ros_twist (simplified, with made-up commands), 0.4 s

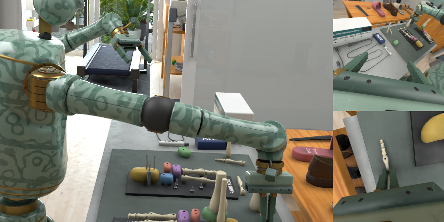R 599 -549 29, -4 -20 -98, -97 24 -1, 7. L 462 284 279, 37 -73 -57, -86 -51 9, 110. Base. Camera -12 -1537 635, 30 91 -28, 95 -30 6

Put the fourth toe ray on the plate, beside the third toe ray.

right_twist: {linear: {x: -0.003, y: 0.004, z: 0.121}, angular: {x: 0.00, y: 0.00, z: 0.02}}
right_gripper: {position: 0.001}
left_twist: {linear: {x: 0.000, y: 0.000, z: 0.000}, angular: {x: 0.00, y: 0.00, z: 0.00}}
left_gripper: {position: 0.110}
cmd_vel: {linear: {x: 0.000, y: 0.000}, angular: {z: 0.000}}
